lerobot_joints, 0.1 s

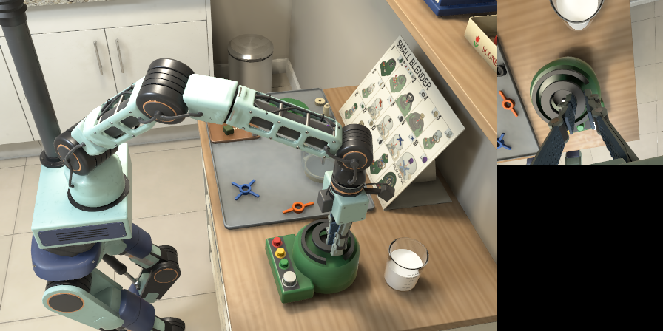R joints 44 41 27 72 -18 71 -21, 551 -274 137, -1 0 -100, 7 -100 0, 18. Torso joints 335. Base. Camera 246 -964 1080, 12 71 -70, 99 -16 0
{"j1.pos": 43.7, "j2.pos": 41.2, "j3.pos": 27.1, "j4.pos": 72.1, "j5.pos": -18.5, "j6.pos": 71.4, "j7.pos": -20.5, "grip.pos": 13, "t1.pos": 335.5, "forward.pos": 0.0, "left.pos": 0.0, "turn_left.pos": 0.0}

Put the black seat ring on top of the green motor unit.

{"j1.pos": 43.7, "j2.pos": 41.1, "j3.pos": 27.0, "j4.pos": 72.9, "j5.pos": -18.5, "j6.pos": 70.6, "j7.pos": -20.3, "grip.pos": 0, "t1.pos": 335.5, "forward.pos": 0.0, "left.pos": 0.2, "turn_left.pos": 0.0}
